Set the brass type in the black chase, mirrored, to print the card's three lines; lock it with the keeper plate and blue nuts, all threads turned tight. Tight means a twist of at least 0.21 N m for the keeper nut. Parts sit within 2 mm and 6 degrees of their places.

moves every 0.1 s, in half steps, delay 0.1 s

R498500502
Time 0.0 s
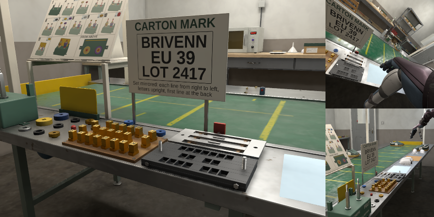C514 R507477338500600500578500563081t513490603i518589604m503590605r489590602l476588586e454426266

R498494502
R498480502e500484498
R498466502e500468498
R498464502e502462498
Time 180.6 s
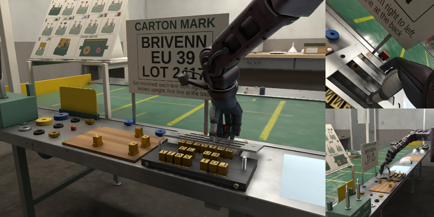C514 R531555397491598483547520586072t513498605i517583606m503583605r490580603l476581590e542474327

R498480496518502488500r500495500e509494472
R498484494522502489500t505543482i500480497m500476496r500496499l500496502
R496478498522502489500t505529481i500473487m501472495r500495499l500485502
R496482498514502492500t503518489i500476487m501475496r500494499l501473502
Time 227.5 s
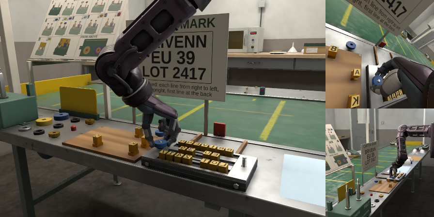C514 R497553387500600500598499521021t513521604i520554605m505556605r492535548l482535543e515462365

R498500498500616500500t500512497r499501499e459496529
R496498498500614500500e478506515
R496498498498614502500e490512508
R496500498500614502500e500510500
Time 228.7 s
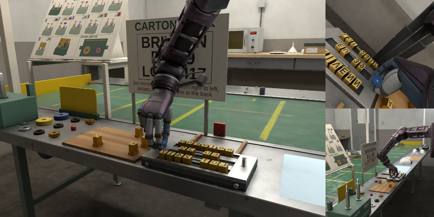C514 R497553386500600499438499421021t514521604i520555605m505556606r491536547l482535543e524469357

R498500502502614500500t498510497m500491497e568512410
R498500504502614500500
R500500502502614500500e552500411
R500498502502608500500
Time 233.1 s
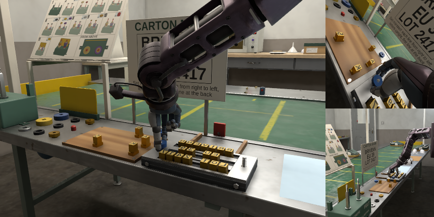C514 R496553387500600500501500600033t513517605i520562605m505563606r491534555l482532550e541473327

R500500500500412502500e502466500
R500498502502432502500e495458522
R500496504502462500500
hold
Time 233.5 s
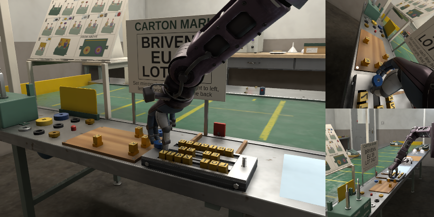C514 R497553387500600500448500585033t513517605i520562605m505563606r491534555l482532550e541466329

hold
Rt500504500i500497500m500496500
Rt500506500i500495500m500494500
Rt500506500i500495500m500494500
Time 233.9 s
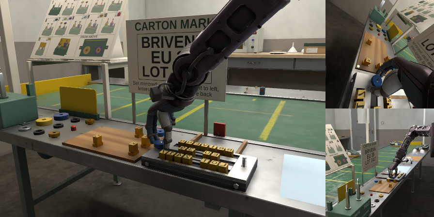C514 R497553387500600500446500584030t513518605i520561605m505561606r491534555l482532550e541465329

Rt500501500i500495500m500494500
Ri500495500m500494499
Rt500504499i500499500m500498499
Rt501510498i500498499m500497498r500500499l500501499
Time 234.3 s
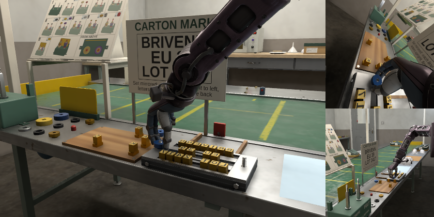C514 R497553387500600500446500584025t512518605i520556606m505555606r491534555l482532550e541465329

Rt501515497i499496499m500496498r500500497l501500498
Rt501516496i499495498m500494498
R494500502500518500500i499494498l501500498e509542466
R494500502500546500500r500500498l501500498
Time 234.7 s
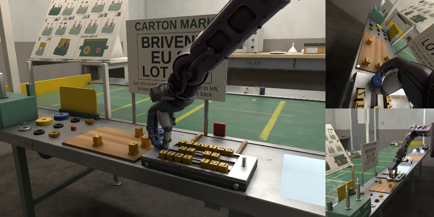C514 R497553387500600500447500585022t512521605i520556605m506556605r491534553l482533548e542468327

R496500498500576500500t503515496r500500498
R498500500500600500500t505515496r500500498l500500498e493586468
R498498502502614500500
R498498502502616500500t505514497r500500498l500500498e473560539
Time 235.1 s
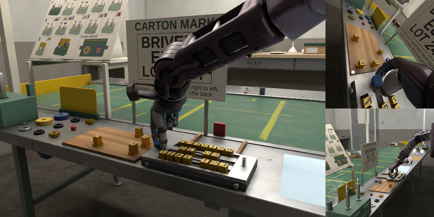C514 R497553387500600499500501600022t511521604i520556605m506556606r492533551l482533546e541485320

R496498502502600500500e472530565
R490500502500576500500e475454607
R492500502500558500500r500501498l500501499e462390641
R498500502500554498500m499492497e446380639
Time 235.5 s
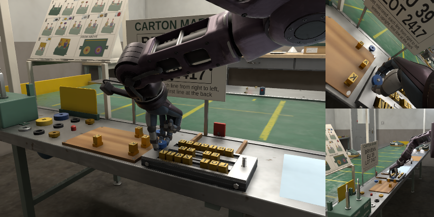C514 R496554386499600500556501583023t511521604i520556605m505557606r492533549l482533545e537485332

R500498500498566498500e421398630
R502498498498590498500
R502498498498608498500t502512497m500491497r500501499l500501499
R500498498498616498500e420472568
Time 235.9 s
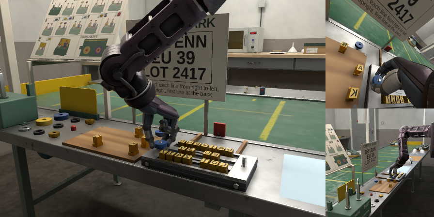C514 R496554387500600500592500540021t514522605i520555605m505557605r492534548l482534544e519464362

R500498498500616498500t499511497i499496499m500492497e437482548
R498498498500616498500t499513496i499495499r500501499e459494529
R498498498500614500500e478504515
R498498498498614502500e490512508
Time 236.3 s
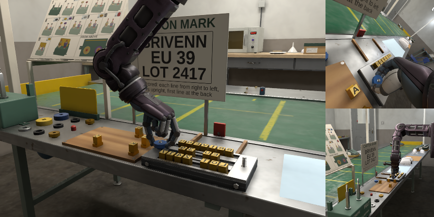C514 R497554387501600500592500460021t514522605i520555605m505557605r492535547l482535543e510462369

R496498498498614500500t499512497e500514500
R496498498500612500500e510518494
R496498498500612500500
R494500498500616502500e533520477
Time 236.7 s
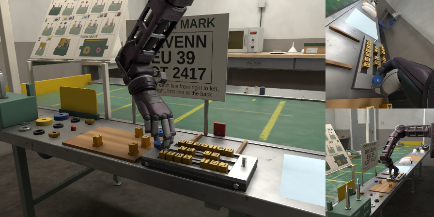C514 R497553387501600500534499406021t513522604i520555605m505557605r492536547l482535543e512465368

R494500500500614502500
R494498500502614500500t499511497i500496499
R494498500502614500500t499512497i499495499
R496500502500612502500
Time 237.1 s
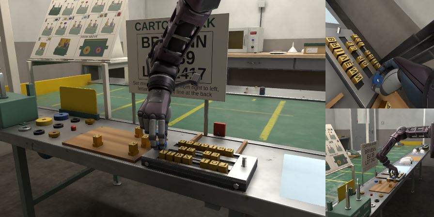C514 R497554387500600500455500410021t514523604i520556605m505557605r492536547l482535543e521468360

R496500502500614502500e564510426
R496498502502614500500t498511497e566516416
R496498502502616500500
R496498502502614500500
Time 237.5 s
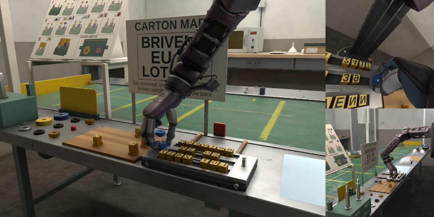C514 R497554386500600499404500471021t514523605i520556605m505557605r492536547l482535543e534470344

R496498504502604500500e538490429
R496498504502588500500e527492443
R498498504504564500500e519494456
R498498504504532500500
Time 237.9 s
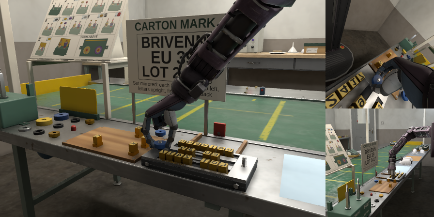C514 R497554386500600499406500533022t514522605i520556605m505556605r492536547l482535543e539468335

Rt497512497
hold
hold
R498498504502486498500t498507498i500497499m500496499
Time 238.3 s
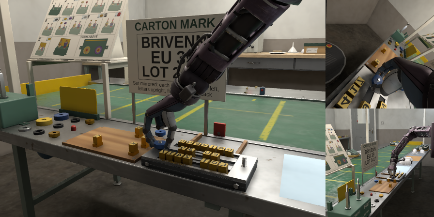C514 R497554386499600500412499547022t514522605i520555605m505556605r492536547l482535543e540468332

R498500504502472498500t500501500i500499500m500499500
R498500504502448498500t500498500i500502500m500502500
R498500502502428500500t499496500i500504500m500504500
R498500502500406500500t498496500i500506500m500506500r500500501l500500501
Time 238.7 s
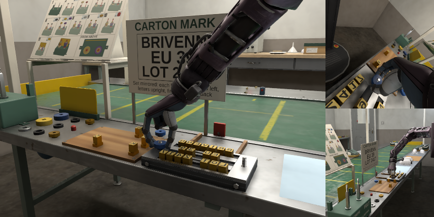C514 R497554387500600500403500524026t515519605i520557606m505557605r492536547l482535543e538472335

R496500500500390498500i500505500r500499503
R496500500500384498500t499498500i500503500r500498507l501498504
R496500498500382500500t499500500l500499503e446502579
R498500498500382500500r500500503l501498503e438480582
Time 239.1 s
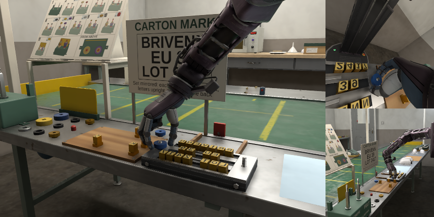C514 R497554387499600500412499452034t514516605i520563605m505562605r492534551l482534545e529475350

R498498498500382498500r500500502l501499502e432464582
R498498500500382498500r500500502l501499502e430456572
R498498500500382498500
R500498498500384498500l500500501e445466547
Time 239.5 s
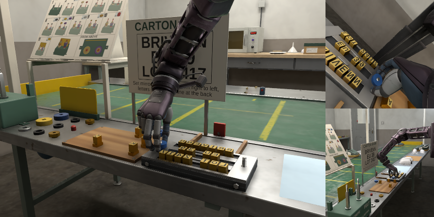C514 R497554387499600500476499403034t513516605i520563605m505563605r492534554l483532548e516468364

R500498498500386498500l500500501
R498498498500384498500
R496498500500384500500
R498500500500386500500l500501501
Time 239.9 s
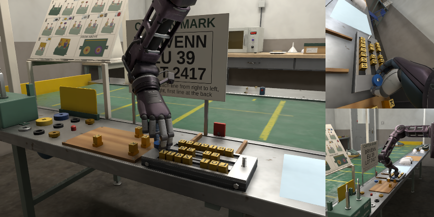C514 R497554387500600500554500416033t513516605i520563605m505562605r492534555l482532549e508462370

R498500498500386500500
R498500498500386500500
R498498498500386500500e510482492
R498498500502388500500e526490483
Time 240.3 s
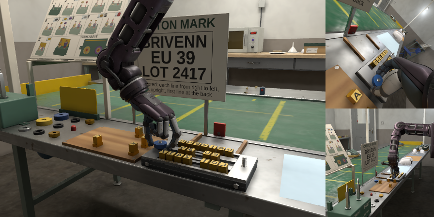C514 R497554387500600499599500483033t513516605i520563605m505562605r492534555l482533550e507456370

R498500500502388500500e551502467
R498500502502386500500e575516446
R498500500502390500500e590528426
R498498500502416500500e576524430
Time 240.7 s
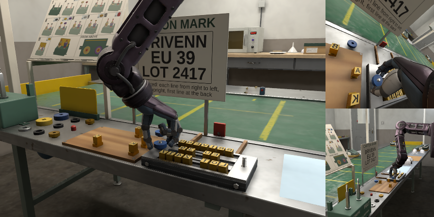C514 R497554387500600499586500551033t513516605i520563605m505562605r492534555l482533550e516457364

R498498500502444500500e549512449
R498498502502458500500e533508461
R498498502500462500500e531508461
R494500502500462502500e539520449
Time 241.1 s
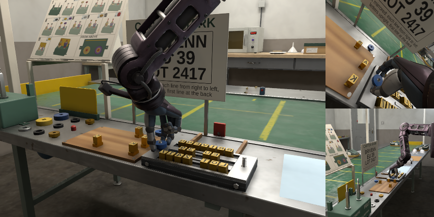C514 R496554387500600500550500587033t513516605i520563605m505562605r492534555l482533550e529460351

R494502500500460502500
R502500500502450500500e570596362
R506498498502444498500e555580371
R510496498502462498500
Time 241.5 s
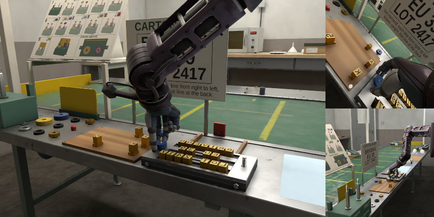C514 R496554387500600500520500598033t513516605i520563605m505562605r492534555l482533550e540474330

R498498502
hold
hold
hold
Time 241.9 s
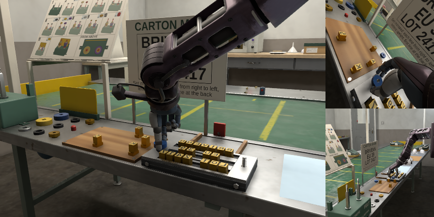C514 R496554387500600500508500600033t513516605i520563605m505562605r492534555l482533550e541474329

hold
Rt500506500i500495500m500495500
hold
Rt500506500i500495500m500495500
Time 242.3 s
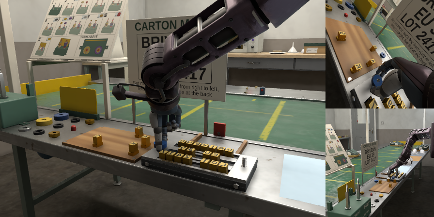C514 R497554387500600500508500600029t513519605i520560605m505560605r492534555l482533550e541474328

Rt500501500i500494500m500495500
Rt500500499i500495500m500495500
Rt500503499i500499500m500499500
Rt501516496i499495498m500495498r500500499l500500499
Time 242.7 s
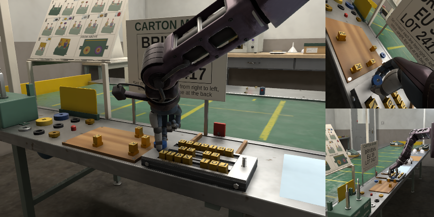C514 R497554387500600500508500600025t513518605i521556606m505556606r492534555l482533550e541474329

Rt502527491i498490496m500491495r500500497l500500498
R498498500500506500500t503533487i498486495m500487494e500510494
R498498502500530500500l501500498e498534492
R498500502500552500500t504530488r500500498l501500498
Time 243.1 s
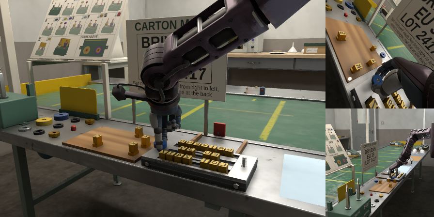C514 R497554387500600500512500599021t512522604i520555605m505555605r492534553l482533548e541477328

R498500502500564500500r500500498e483536528
R498498502500566500500r500500498l500500498e479520543
R496500502500564500500e472492567
R494502502498568500500t506530488m499487494r500500498l500500498e445428625
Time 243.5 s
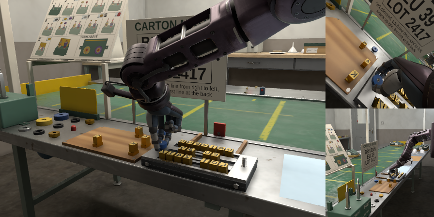C514 R497554387499600500552500585021t511522604i521555605m505556605r492534550l483533546e536481336

R496500502498580500500e414386656
R502498500498594498500
R502498500500606496500t509529488i497486495r499501499l500501499
R502498500500614498500e418466572
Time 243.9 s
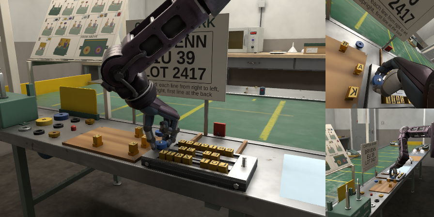C514 R496554387499600500591501542021t510523604i521555605m505556605r492534549l482533545e520464361

R502498500498618498500e437478550
R500500500498620498500e455496533
R500498500500618498500m500488495r500501499l500501499e471502519
R500500500500618500500e486508510
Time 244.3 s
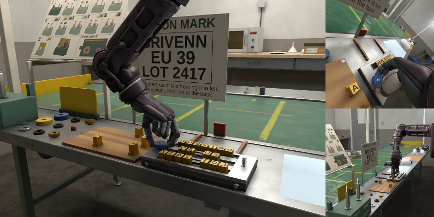C514 R497554387500600500593500463021t513522604i520556605m505555605r491534548l482534544e510462369

R500498500500618500500e498514502
R500500500500616500500e508516494
R498500500500616500500
R498498500500618500500
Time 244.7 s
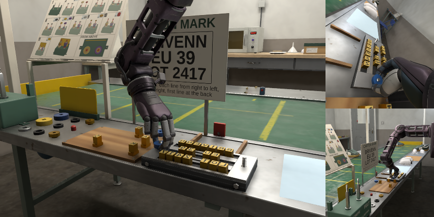C514 R497554387500600500546500411021t513522604i520556605m505555605r492535547l482535543e510464369

R500500500500618500500
R500500500500616500500e547512459
R498498500500616500500
R498500500500616500500
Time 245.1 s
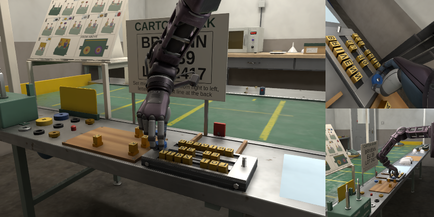C514 R497554387500600500466500406021t513523604i520556605m505556605r492535547l482535543e518468362

R498500500500618500500e566514426
R498498500500616500500e568514410
R498498500502616502500
R498498500502612500500
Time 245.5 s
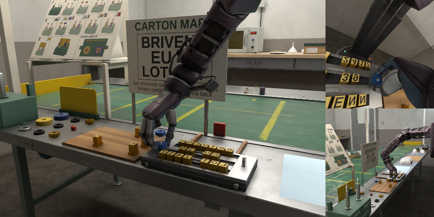C514 R497554387500600500404500471020t512523604i520556605m505556605r492535547l482535543e534471344

R496498500500598500500e536492433
R496498500500576502500t510528489i497484495m499486495r500501499
R496498500502544502500t513529489
R498498502502518500500
